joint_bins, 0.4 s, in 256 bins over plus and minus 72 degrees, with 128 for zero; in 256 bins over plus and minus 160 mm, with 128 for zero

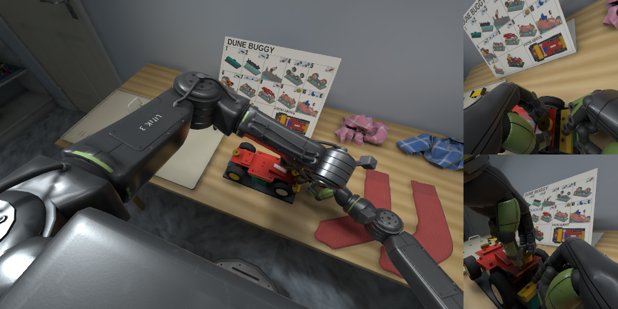R joints 16 41 -44 93 128 -24 -40, 439 -64 64, -5 85 -52, 89 28 37, 0, tips 21 44 80, 17 46 124, 6 43 75, -10 40 66, -22 39 60. L joints 80 2 -103 95 49 -100 126, 440 -35 100, -1 1 -100, -87 -50 0, 17, tips 14 -31 124, 23 -64 125, 6 -62 124, -10 -41 60, -21 -40 54. Torso joints 446. Base. Head 22 55. Camera 86 26 624, 54 22 -82, 38 -93 0

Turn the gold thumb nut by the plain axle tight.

128 128 128 128 128 128 128 0 128 128 128 128 129 128 128 128 128 128 128 128 128 128 128 137 151 118 147 115 186 64 6 128 133 130 128 126 129 128 127 129 128 127 126 128 128 126 127 128 128 128 128 128
